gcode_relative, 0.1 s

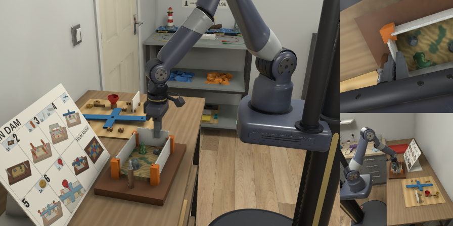R 433 245 931, 0 0 -100, 3 100 0, 3. Base. Camera 161 1254 1492, 20 -89 -42, -97 -22 1

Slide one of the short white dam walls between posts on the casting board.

G91 G1 X0.1 Y0.2 Z-3.6 A0.0 B0.0 C0.0 S0.2
